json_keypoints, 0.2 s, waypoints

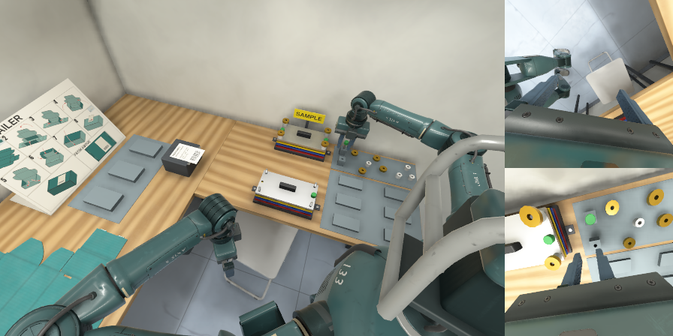R 560 -357 952, 2 -1 -100, -65 -76 0, 27. L 320 221 998, 0 0 -100, 100 -10 0, 110. Base. Camera 67 263 1654, 58 -26 -77, -39 -92 2
{"right": {"points": [557.4, -355.2, 1071.8, 575.1, -339.2, 951.9, 544.7, -374.7, 951.8]}, "left": {"points": [319.5, 220.8, 1117.8, 384.6, 214.2, 998.0, 255.2, 226.9, 997.6]}, "base": [0.0, 0.0, 0.000]}

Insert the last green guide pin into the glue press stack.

{"right": {"points": [580.5, -389.2, 1069.3, 598.7, -373.7, 949.4, 568.3, -409.3, 949.3]}, "left": {"points": [319.6, 220.8, 1117.8, 384.7, 214.2, 998.1, 255.3, 226.9, 997.6]}, "base": [0.0, 0.1, 0.000]}
